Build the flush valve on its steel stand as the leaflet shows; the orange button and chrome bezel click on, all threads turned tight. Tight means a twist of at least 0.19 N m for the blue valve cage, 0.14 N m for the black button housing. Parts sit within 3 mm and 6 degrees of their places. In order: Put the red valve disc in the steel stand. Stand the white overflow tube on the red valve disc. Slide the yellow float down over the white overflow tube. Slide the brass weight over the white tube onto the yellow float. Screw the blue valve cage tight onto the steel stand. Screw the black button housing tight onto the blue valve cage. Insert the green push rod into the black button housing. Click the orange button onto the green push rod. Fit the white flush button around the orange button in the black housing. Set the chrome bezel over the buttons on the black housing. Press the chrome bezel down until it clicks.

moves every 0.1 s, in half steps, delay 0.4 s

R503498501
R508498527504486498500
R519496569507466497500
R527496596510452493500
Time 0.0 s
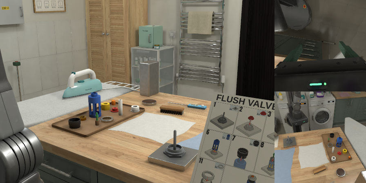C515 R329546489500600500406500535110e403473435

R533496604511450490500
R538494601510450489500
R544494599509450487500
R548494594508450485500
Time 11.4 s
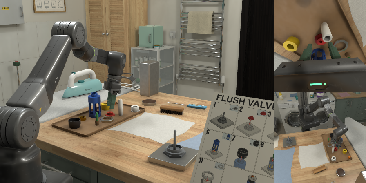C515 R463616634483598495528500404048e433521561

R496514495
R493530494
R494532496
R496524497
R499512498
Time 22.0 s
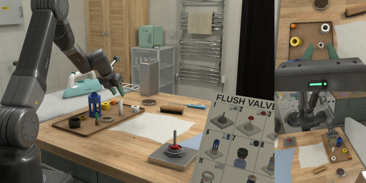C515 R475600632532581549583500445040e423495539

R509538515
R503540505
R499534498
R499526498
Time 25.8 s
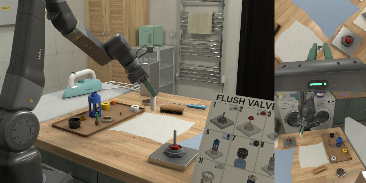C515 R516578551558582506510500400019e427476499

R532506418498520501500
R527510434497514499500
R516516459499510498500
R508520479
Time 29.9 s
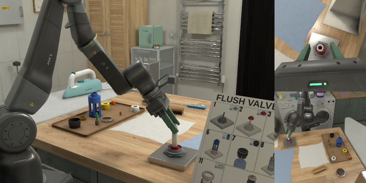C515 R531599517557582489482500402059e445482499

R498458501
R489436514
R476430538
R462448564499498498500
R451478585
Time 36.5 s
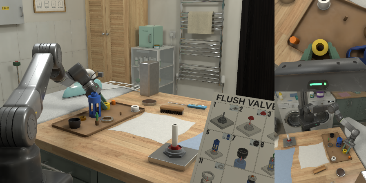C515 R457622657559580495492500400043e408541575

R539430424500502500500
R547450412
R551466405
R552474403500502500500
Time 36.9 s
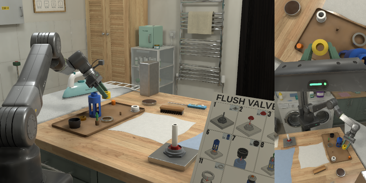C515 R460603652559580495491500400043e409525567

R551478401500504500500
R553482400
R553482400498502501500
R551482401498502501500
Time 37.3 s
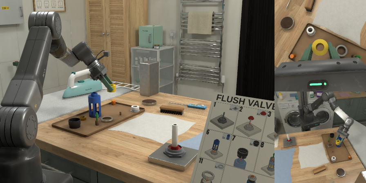C515 R470594633559580495491500400043e415507554

R551480401500504500500
R551480401
R551480401
R552482403500502500500
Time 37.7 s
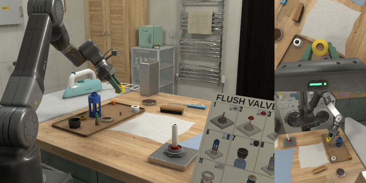C515 R481590612559581493489500401043e420495540

R552482403500504500500
R551482401
R551482401499502498500
R551482401
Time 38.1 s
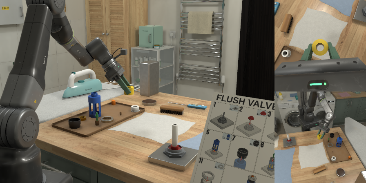C515 R492586591559581493487500401043e424487527

R551484401498502501500
R551486401500504500500
R551488401
R549490402
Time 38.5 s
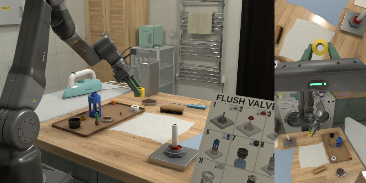C515 R503583571559581492485500401043e426481514

R551494401497502499500
R551496401
R549502402500502500500
R548506405
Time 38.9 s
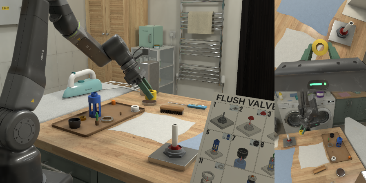C515 R514580550558581491484501401043e428478503

R540518417500502500500
R531536439
R518544463499502498500
R508540483
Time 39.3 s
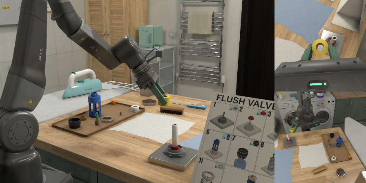C515 R525580529558581490483500401043e431476496

R500524496
R497510499
hold
hold
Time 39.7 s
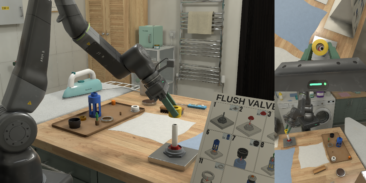C515 R531588518558581489482500402043e438478495

hold
hold
hold
R496498502
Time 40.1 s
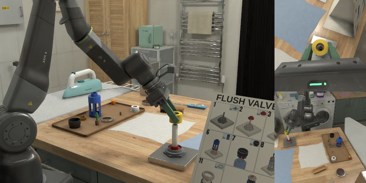C515 R531590517558581489482500402043e439479496

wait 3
R497506499
R495514498
R495518498
R497518499
R498518501
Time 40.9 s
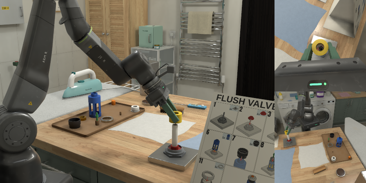C515 R531590518558581489482500402043e439479496

R498516501
R497508499
R497502499
hold
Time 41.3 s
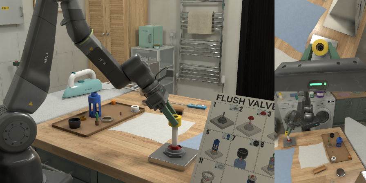C515 R531594517558581489482500402043e442480497

hold
R499520498
R499544498
R498562501
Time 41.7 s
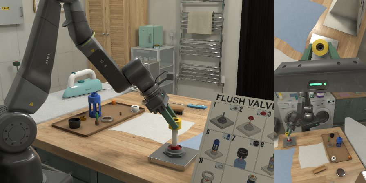C515 R531596517558581489482500402043e443481498

R498562501
R497552499
R497536499
R496516502
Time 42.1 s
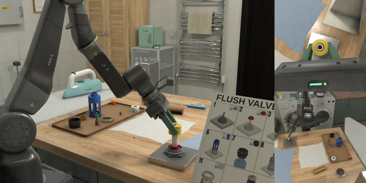C515 R531604517558581489481500402043e449484500

R497504499
hold
R497498499
R498498501500500500513
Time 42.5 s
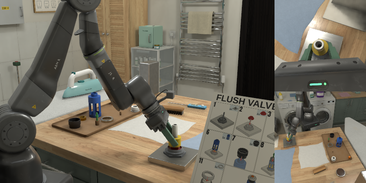C515 R531613518558581489482500402043e456488501

hold
hold
hold
R497494499
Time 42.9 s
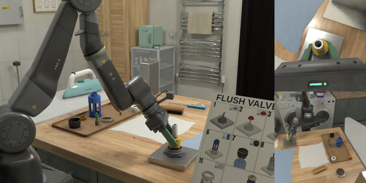C515 R531613517558581489482500402043e456488501

R497470499
R499440498
R497412499
R495400503
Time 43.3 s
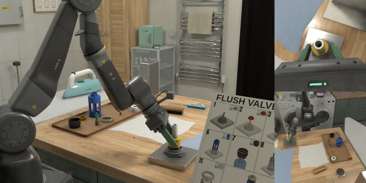C515 R531612518558581489482500402056e456487501

R480404518500494500500
R460422537498488501500
R439460558498482501500
R426496572498478501500
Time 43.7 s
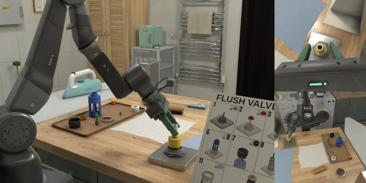C515 R531596518558581490482501402056e443480498

R422514579500476500500
R420518579501476502500
R420518579501476502500
R418516580501476502500
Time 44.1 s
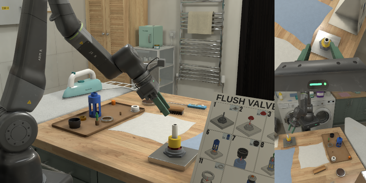C515 R519586529559581496494500400056e430476495

R418518580501476502500
R418518580501476502500
R418518580499474503500
R418518580499474503500
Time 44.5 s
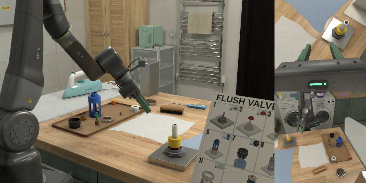C515 R503590546558581506511499401056e425476499

R420518579501476502500
R420518579501476502500
R418516580501474502500
R418518579501474502500
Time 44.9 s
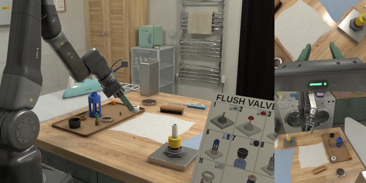C515 R485593563555582516529499404056e421477504

R419516578501476502500
R419516578501476502500
R418516579501474502500
R418516579501474502500
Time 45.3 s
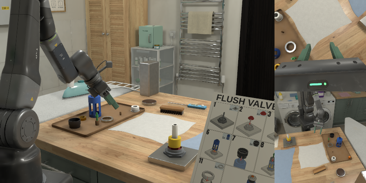C515 R468597580551582526546499411056e416479512

R419516578500476500500
R420516575500476500500
R422522574501476502500
R428530567501478502500
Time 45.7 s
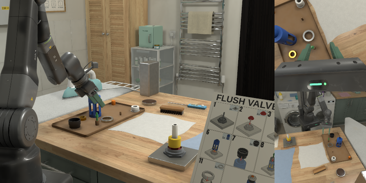C515 R451601597545582534561499421056e411482521

R447544551501484502500
R464552532501488502500
R483546515
R494532505
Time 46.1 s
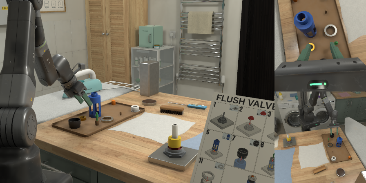C515 R435606613539583541573499432056e405488531

R499516498
hold
hold
hold
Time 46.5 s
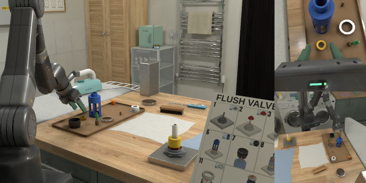C515 R429615618536583543577500436056e405493540

hold
hold
R503498496
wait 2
R501500497
hold
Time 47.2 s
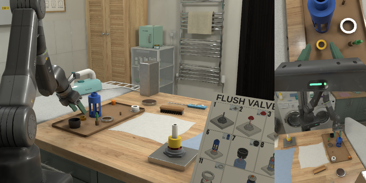C515 R429616618536583543577500436056e405494540

R502502499
R510514506
R516528515
R515534513
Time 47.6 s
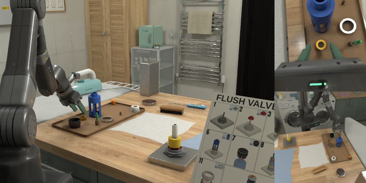C515 R430616618536583543577500436056e405494540

R506532504
R501518497
hold
hold
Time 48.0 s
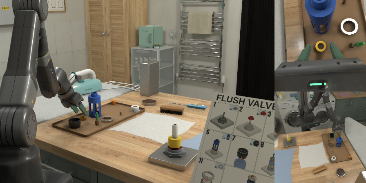C515 R432621620536583543577500436056e407498545

R499498498500500500477
hold
hold
hold
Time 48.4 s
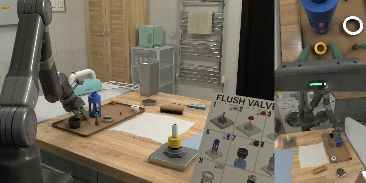C515 R432624620536583543577500436056e408499546

hold
hold
R501498497500500500496
hold
